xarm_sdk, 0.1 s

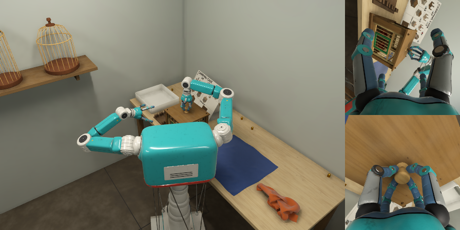R 491 -128 238, -2 1 -100, 89 45 -1, 24, tips 0 -20 123, 19 0 123, 0 17 123, -18 0 122. L 432 161 266, 46 -79 -41, 86 30 40, 126, tips 0 73 123, 73 0 123, 0 -73 123, -73 0 123. Base. Camera -1100 137 1353, 80 -8 -59, -12 -99 -2
right.set_servo_cartesian([491.4, -128.4, 237.9, -179.2, -1.0, 117.0])
right.set_gripper_position(159)
right.move_thumb(0.0, -19.6, 122.9)
right.move_index(18.9, 0.0, 122.8)
right.move_middle(0.0, 17.4, 122.7)
right.move_ring(-17.8, 0.0, 122.1)
left.set_servo_cartesian([431.8, 160.9, 266.3, 135.3, 54.9, 70.0])
left.set_gripper_position(850)
left.move_thumb(0.0, 72.6, 123.0)
left.move_index(72.6, 0.0, 123.0)
left.move_middle(0.0, -72.7, 123.2)
left.move_ring(-72.7, 0.0, 123.4)
base.move(0.0, 0.0, 0.0)

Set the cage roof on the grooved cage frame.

right.set_servo_cartesian([491.3, -128.3, 237.4, -179.2, -1.0, 117.0])
right.set_gripper_position(162)
right.move_thumb(0.0, -21.2, 122.9)
right.move_index(20.0, 0.0, 123.4)
right.move_middle(0.0, 19.0, 122.7)
right.move_ring(-19.4, 0.0, 122.2)
left.move_thumb(0.0, 72.8, 122.9)
left.move_index(72.5, 0.0, 123.1)
left.move_middle(0.0, -72.6, 123.3)
left.move_ring(-72.7, 0.0, 123.5)
base.move(0.2, 0.0, 0.0)
